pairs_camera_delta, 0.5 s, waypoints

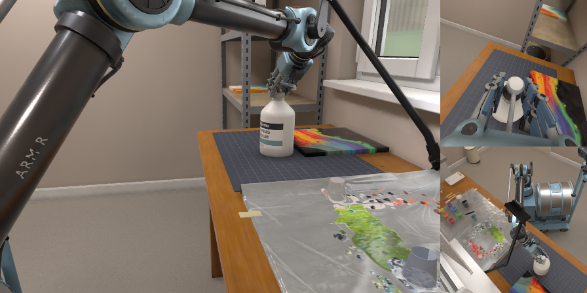R 195 -196 1010, -19 39 90, 97 -9 24, 40. Camera 353, -2 -95 -30

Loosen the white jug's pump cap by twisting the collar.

position x=+0 y=+0 z=+0 rotation rx=+0.0 ry=+0.0 rz=+0.0 grip=+29
